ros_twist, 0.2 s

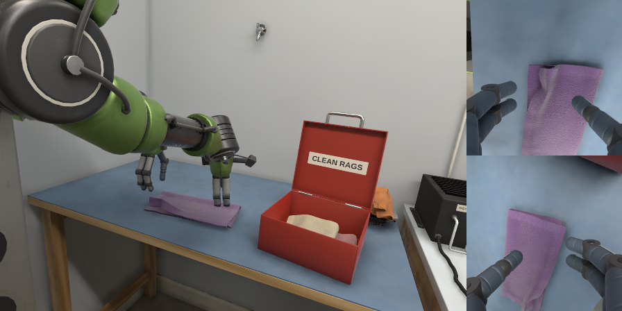R 385 -187 109, 40 9 -91, -83 -39 -40, 51, tips 0 -35 146, 12 33 147, -12 33 147. L 393 45 90, 3 -3 -100, 99 12 3, 65, tips 0 42 145, 12 -41 146, -12 -40 146. Base. Camera -257 -481 397, 89 38 -25, 41 -91 7

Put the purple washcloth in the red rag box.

right_twist: {linear: {x: 0.017, y: 0.024, z: 0.007}, angular: {x: -0.08, y: 0.08, z: 0.34}}
right_gripper: {position: 0.052}
right_thumb: {thumb_x: 0.000, thumb_y: 0.000, thumb_z: 0.000}
right_index: {index_x: 0.000, index_y: 0.000, index_z: 0.000}
right_middle: {middle_x: 0.000, middle_y: 0.000, middle_z: 0.000}
left_twist: {linear: {x: 0.019, y: 0.000, z: -0.010}, angular: {x: -0.08, y: 0.02, z: 0.00}}
left_gripper: {position: 0.067}
left_thumb: {thumb_x: 0.000, thumb_y: 0.000, thumb_z: 0.000}
left_index: {index_x: 0.000, index_y: 0.000, index_z: 0.000}
left_middle: {middle_x: 0.000, middle_y: 0.000, middle_z: 0.000}
cmd_vel: {linear: {x: 0.000, y: 0.000}, angular: {z: 0.00}}
